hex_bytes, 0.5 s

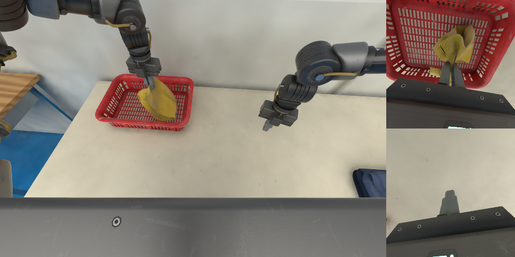R 298 504 320, 0 100 0, 91 -1 -42, 0. L -180 429 481, 0 100 0, 98 0 -19, 7. Base. Head 0 58. Camera 1396, 0 85 53, 100 0 0

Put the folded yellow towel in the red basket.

800800800800800800FFF7EF6509E47FA7FA7E6F3A800800800800800
